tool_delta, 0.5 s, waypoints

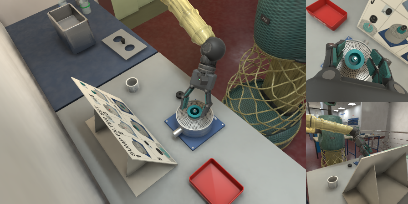R 72 759 543, -33 75 -57, -86 1 51, 72. Camera 875, -9 79 61, 99 11 0

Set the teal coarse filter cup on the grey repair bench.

R500500500500500500475
